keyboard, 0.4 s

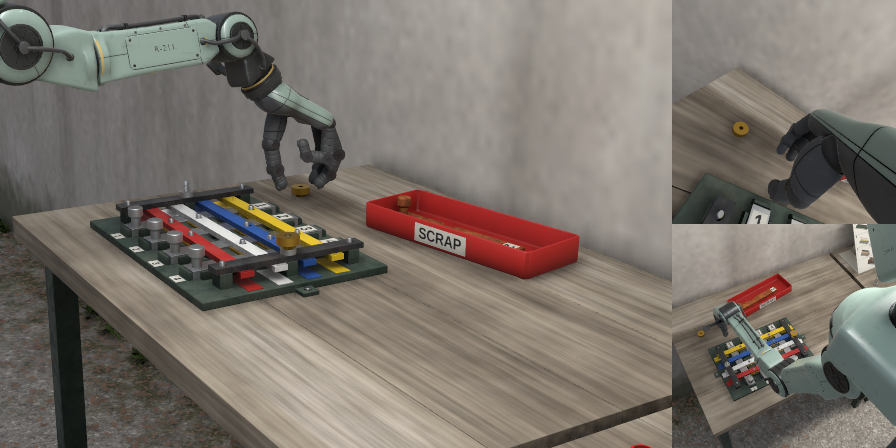R -53 452 1694, 0 100 -1, 91 0 42, 42, tips 19 25 148, 31 86 150, 8 87 150, -13 49 80. Base. Camera 501, 0 30 95, 100 -1 0

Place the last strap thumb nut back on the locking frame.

> d1 f10 w74 q15
